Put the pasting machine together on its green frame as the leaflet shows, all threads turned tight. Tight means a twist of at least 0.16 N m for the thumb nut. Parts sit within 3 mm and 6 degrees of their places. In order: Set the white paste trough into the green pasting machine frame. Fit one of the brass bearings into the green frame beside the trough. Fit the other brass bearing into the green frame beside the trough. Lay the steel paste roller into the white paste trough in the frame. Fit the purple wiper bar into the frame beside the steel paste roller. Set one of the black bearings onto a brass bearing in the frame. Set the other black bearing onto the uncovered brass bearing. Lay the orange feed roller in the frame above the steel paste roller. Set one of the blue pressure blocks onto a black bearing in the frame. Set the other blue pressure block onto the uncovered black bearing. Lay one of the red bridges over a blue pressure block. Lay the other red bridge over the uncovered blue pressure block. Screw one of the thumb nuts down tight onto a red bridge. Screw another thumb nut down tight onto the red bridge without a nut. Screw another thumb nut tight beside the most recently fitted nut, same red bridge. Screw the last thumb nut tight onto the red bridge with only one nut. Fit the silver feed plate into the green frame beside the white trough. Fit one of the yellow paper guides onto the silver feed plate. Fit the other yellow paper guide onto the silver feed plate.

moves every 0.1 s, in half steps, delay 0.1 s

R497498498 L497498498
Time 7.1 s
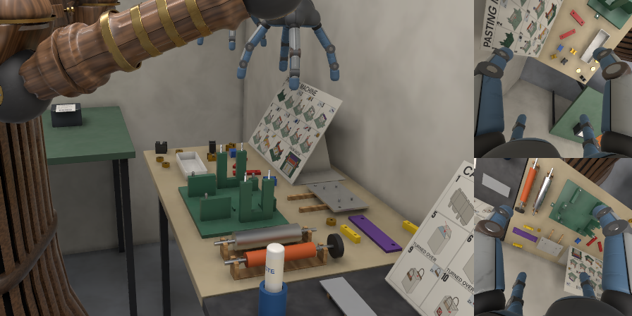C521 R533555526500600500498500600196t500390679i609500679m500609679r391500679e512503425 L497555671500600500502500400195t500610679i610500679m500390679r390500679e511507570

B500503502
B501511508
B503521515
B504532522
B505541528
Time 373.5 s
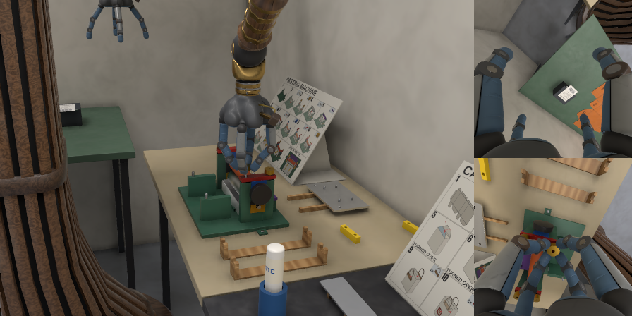C521 R509612522500600501402500521022t500479678i522500679m500520679r481500678e513477440 L383559732500600500531500405195t500610679i610500679m500390679r390500679e475470691

R498500501
R500502506497498500500
R500504506
R500506503
R499508498
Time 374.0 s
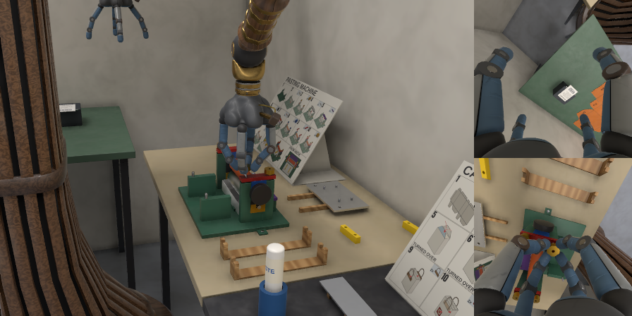C521 R509612523500600499402500520022t500479678i522500679m500520679r481500678e514478442 L383559732500600500531500405195t500610679i610500679m500390679r390500679e475470691

R496508498e496518495
R496508498e489530491
R499508498e488530489
R499506498e491524492
R497502500499500498500e497514497
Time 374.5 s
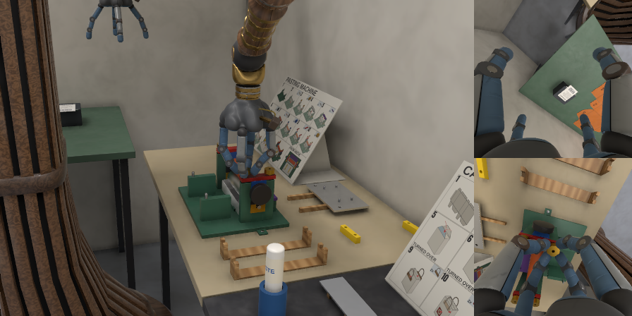C521 R509615523500600499402500520022t500479678i522500679m500520679r481500678e512483439 L383559732500600500531500405195t500610679i610500679m500390679r390500679e475470691

R497498500500500500500e505496506
hold
hold
hold
hold
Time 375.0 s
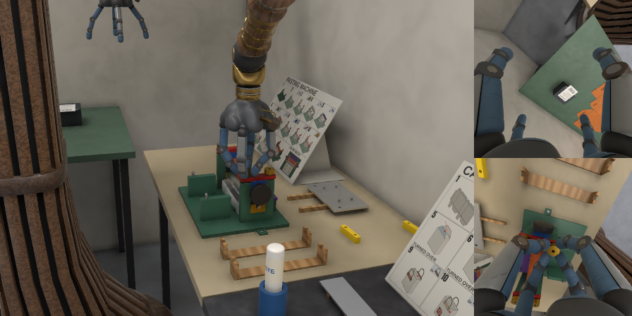C521 R509615523500600499402500520022t500479678i522500679m500520678r481500678e512483439 L383559732500600500531500405195t500610679i610500679m500390679r390500679e475470691

hold
R497500500499546498500
R497500500500590497500
R497500497502604499500t500507497i488501494r510499495
R497500497502606499500
R496500498499606498500
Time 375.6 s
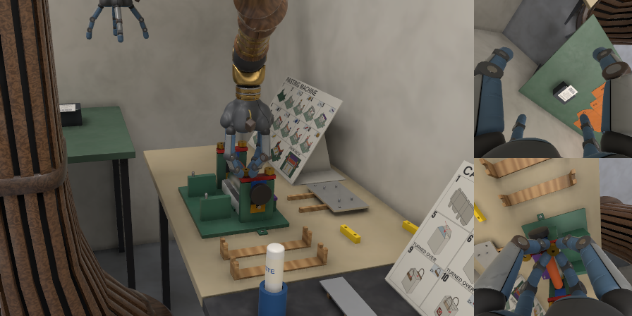C521 R509615523500600499433501575022t500479679i522499679m500520678r481500678e504495432 L383559732500600500531500405195t500610679i610500679m500390679r390500679e475470691

R496500498499606498500
R497500500500604497500
R496500498500604497500
R494500500502606499500
R494500500502606499500
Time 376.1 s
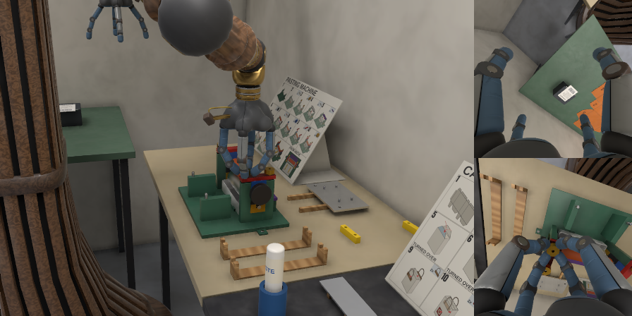C521 R510615523501600499528501596022t500479679i522499678m500520678r480500679e486518425 L383559732500600500531500405195t500610679i610500679m500390679r390500679e475470691

R494500500500606500500
R496500501500606500500
R496500501499604498500
R496500501499604498500
R496500501500606497500
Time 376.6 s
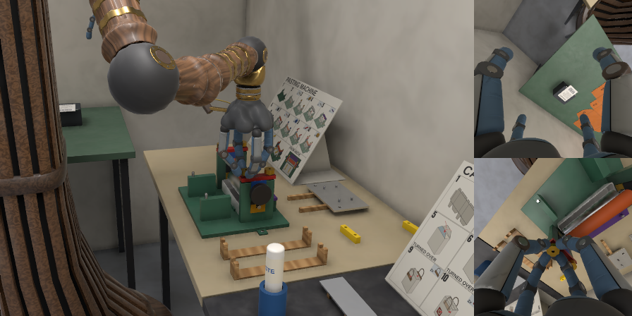C521 R510615523500600499596500527022t500479679i522500678m500520679r480500679e466541428 L383559732500600500531500405195t500610679i610500679m500390679r390500679e475470691

R496500501500606497500
R496500501502604499500
R497500503500604500500
R497500503499606498500
R497500503499606498500
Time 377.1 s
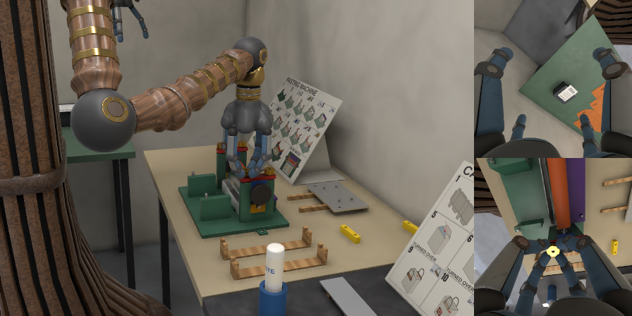C521 R509615523500600499574500433022t500479679i521500678m500520679r480500679e446562442 L383559732500600500531500405195t500610679i610500679m500390679r390500679e475470691

R497500503499600498500e449548572
R497500503499594498500i490500495m502489494e473526545
R498500501499592498500t500503499i496500498m501495498r505500498e492510518
R498500501500590497500t500499500i500499500m500499500r500499500e501504507
R498500501500572497500t500499500i501500500m500501500r499500500e503502503
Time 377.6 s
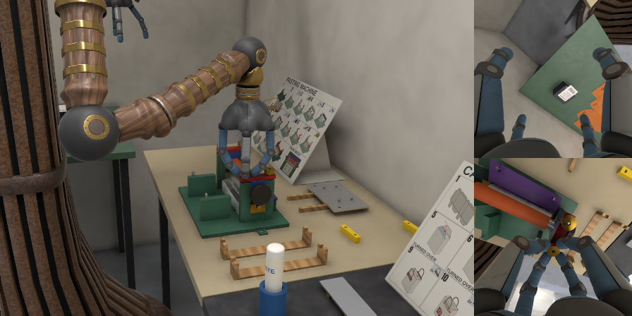C521 R509615523500600499499499400022t500479679i522500679m500521679r480501679e435572456 L383560732500600500531500405195t500610679i610500679m500390679r390500679e475470691

R497500500500536500500t500498500i501500500r498499500
R499500498500510500500t500497500i502500500m500502499r498499500
Rt500496500i503500499m500503499r496499500
Rt500496500i505500500m500505499r494500500
Rt500497500i503500500m500504500
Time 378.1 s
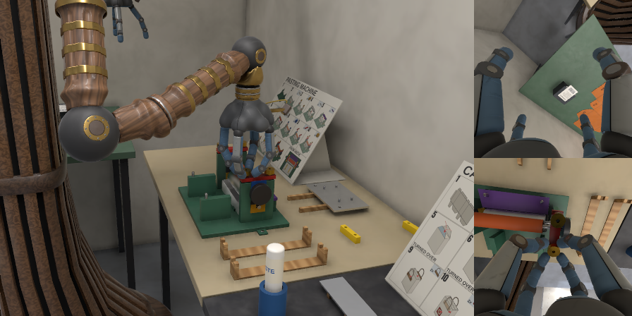C521 R509615523501600499466499406031t500475679i525500678m500525679r476500679e434573457 L383559732500600500531500405195t500610679i610500679m500390679r390500679e475470691

Rr497500500
R497500497e505498496
Re506498495
hold
hold
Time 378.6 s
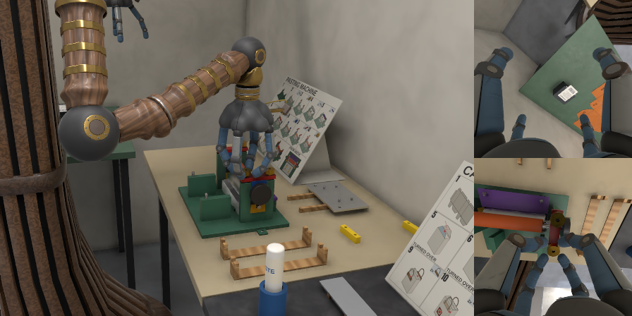C521 R509615523501600499466499406036t500472679i528500679m500528679r472500679e435572456 L383559732500600500531500405195t500610679i610500679m500390679r390500679e475470691

R499500498500456500500
R499500498501410502500
R499498498501396502500
R500498497501396502500
R500500497501396502500
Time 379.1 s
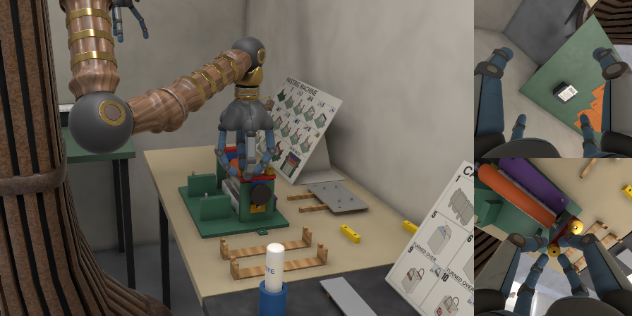C521 R509615523501600499529498404036t500472679i528500679m500528679r472500679e444564445 L383559732500600500531500405195t500610679i610500679m500390679r390500679e475470691

R499500498501396502500
R497498497501396502500e578418450
R499498498501396502500
R499498498501396502500
R499498498501396502500
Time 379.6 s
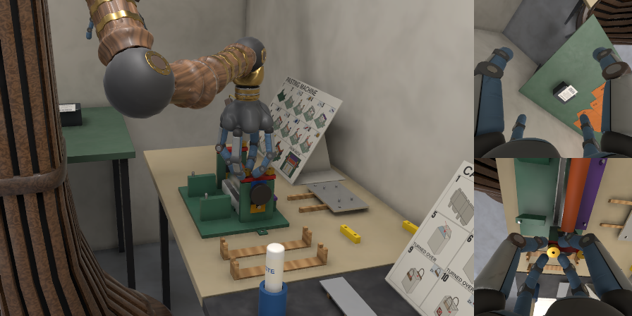C521 R509615523501600499597499474036t500472679i528500679m500528679r472500679e464543429 L383559732500600500531500405195t500610679i610500679m500390679r390500679e475470691

R499498498500396503500
R499498498500398503500e576414492
R499498498501398502500
R497498500501396502500
R497498500501396502500
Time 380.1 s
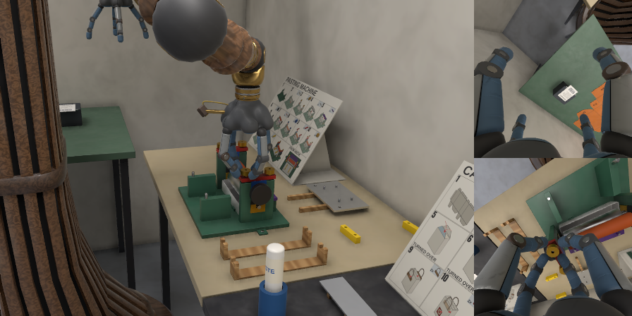C521 R509615523501600499574500568036t500472679i528500679m500528679r472500679e484520425 L383559732500600500531500405195t500610679i610500679m500390679r390500679e475469691

R499498498500398500500e569416521
R499498498498398501500
R497498500500396503500
R497498500500396503500
R499498498500396503500
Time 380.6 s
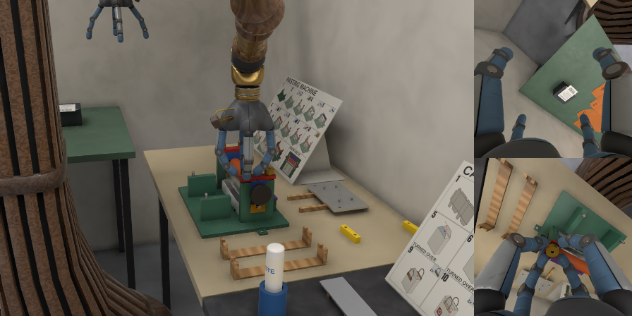C521 R509615523501600499492501600036t500472679i528500679m500528679r472500679e503497431 L383559732500600500531500405195t500610679i610500679m500390679r390500679e475470691

R499498498498396501500
R499498498500398500500
R497498500501398502500e551426567
R497498500500396503500
R499498498498396501500
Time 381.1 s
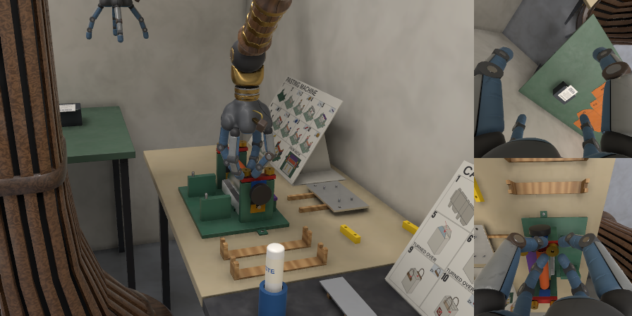C521 R509615523501600499407501537036t500472679i528500679m500528679r472500679e517476445 L383559732500600500531500405195t500610679i610500679m500390679r390500679e475470691

R499498498498398501500t500503500i498500500m500498500r503500500
R497498500498404501500t500505500i495500500m500495500r505500500e525462553
R499498498498408501500t500505500r505500500e509488519
R497500497500410503500t500505500i495500500m500495500r506500500e501502504
R497500497501410502500t500505500i495500500m500495500r506500500e500500500
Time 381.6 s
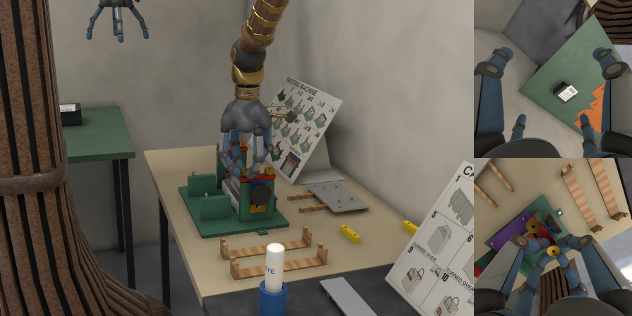C521 R509615523501600498416499446027t500477679i524500679m500524679r477500679e525464460 L383560732500600500531500405195t500610679i610500679m500390679r390500679e475469691

R497500497501428502500t500500499i499500500m500495500r506500500e499504498
R497502497501464502500t500502499i497500499m500498499r502500499e495510488
R497502497503506500500t500506497i492500496m500494496r507500496e481528458
R499502498503544500500t500510496i487499493m501489494r512500493e471546440
R497500497500568500500t500512494i484499491m500486492r515500491
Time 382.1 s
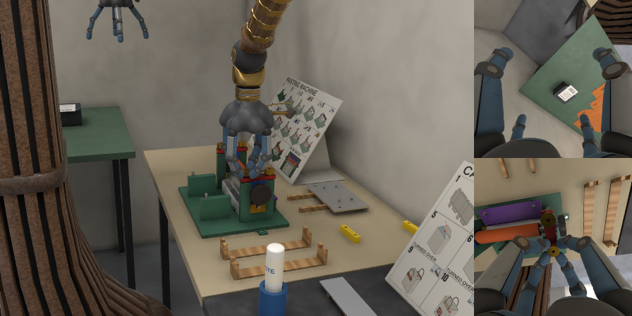C521 R509616523500600500438500421022t500479679i522500679m500521679r481500679e523467455 L383560732500600500531500405195t500610679i610500679m500390679r390500679e475470691

R497500497500584500500i484500492
R497500497500596500500
R497500497500602500500
R497500497500604500500e445580444
R497500497500606500500
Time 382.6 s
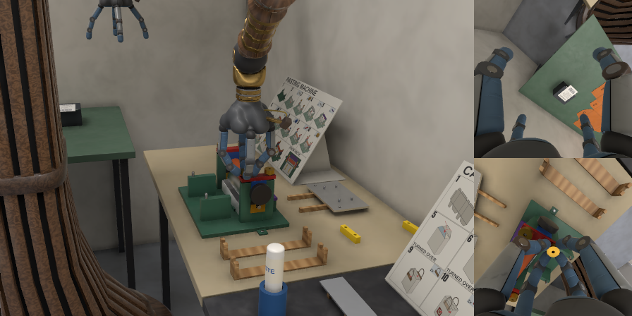C521 R509616523499600501400500496021t500480679i521500679m500520678r481500679e512483439 L383559732500600500531500405195t500610679i610500679m500390679r390500679e475470691

R496500495500606500500
R495500497500604500500
R496500498497604500500
R496500498498606501500i487499493m502487494
R495498497500606500500
